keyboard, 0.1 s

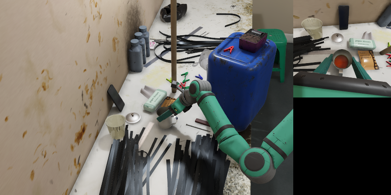R 26 1073 1201, -53 77 35, 56 0 83, 74. Camera 1141, -3 63 78, 100 5 0

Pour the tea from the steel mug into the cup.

> x10
